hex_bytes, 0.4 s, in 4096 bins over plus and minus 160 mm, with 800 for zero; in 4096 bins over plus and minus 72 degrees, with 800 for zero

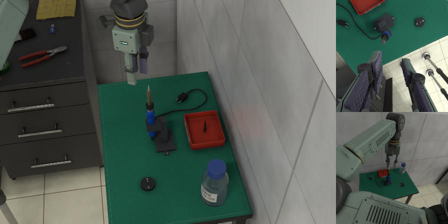R -90 734 788, 0 100 0, -31 0 -95, 32. Camera 1020, -1 74 67, 100 2 0

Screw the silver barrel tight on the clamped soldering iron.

7968517D08048067FEBAD
